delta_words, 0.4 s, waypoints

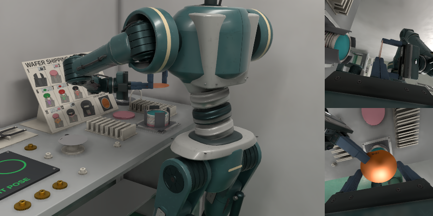R -6 348 1512, 1 100 0, 51 -1 86, 99. L -54 359 1507, 100 -1 8, -1 -100 1, 0. Base. Camera 533, 1 29 96, 100 -4 0

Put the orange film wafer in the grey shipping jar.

R right 0 tipaway 0 close 3 L right 1 open 12 B500500500
